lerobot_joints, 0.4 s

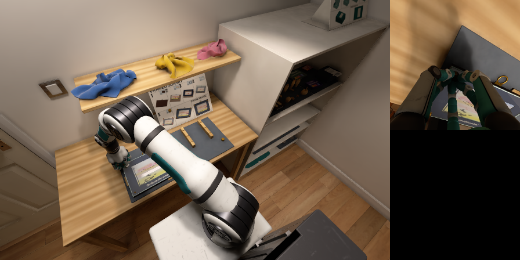R joints -23 58 82 0 40 141, 618 243 49, 0 0 -100, -45 -89 0, 14, tips 0 -15 146, 13 6 144, -1 15 144, -14 7 144, -12 -9 145. Torso joints 769. Base. Head -32 50. Camera 7 147 911, 54 -34 -77, -53 -85 0
{"j1.pos": -23.4, "j2.pos": 58.2, "j3.pos": 82.3, "j4.pos": -0.1, "j5.pos": 39.6, "j6.pos": 140.5, "grip.pos": 9, "thumb_x.pos": 0.0, "thumb_y.pos": -14.6, "thumb_z.pos": 145.7, "index_x.pos": 12.6, "index_y.pos": 5.9, "index_z.pos": 143.6, "middle_x.pos": -1.1, "middle_y.pos": 14.9, "middle_z.pos": 144.2, "ring_x.pos": -13.9, "ring_y.pos": 7.4, "ring_z.pos": 144.0, "little_x.pos": -12.4, "little_y.pos": -8.9, "little_z.pos": 144.5, "t1.pos": 768.8, "forward.pos": 0.0, "left.pos": 0.0, "turn_left.pos": 0.0, "pan.pos": -32.0, "tilt.pos": 50.1}

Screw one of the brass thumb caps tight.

{"j1.pos": -23.4, "j2.pos": 58.5, "j3.pos": 82.4, "j4.pos": -0.2, "j5.pos": 39.2, "j6.pos": 140.4, "grip.pos": 21, "thumb_x.pos": 0.0, "thumb_y.pos": -21.8, "thumb_z.pos": 145.6, "index_x.pos": 20.9, "index_y.pos": -4.1, "index_z.pos": 146.1, "middle_x.pos": 13.0, "middle_y.pos": 22.3, "middle_z.pos": 146.4, "ring_x.pos": -17.4, "ring_y.pos": 19.8, "ring_z.pos": 146.4, "little_x.pos": -23.6, "little_y.pos": -8.4, "little_z.pos": 145.9, "t1.pos": 768.6, "forward.pos": -0.1, "left.pos": -0.1, "turn_left.pos": 0.0, "pan.pos": -31.9, "tilt.pos": 50.1}
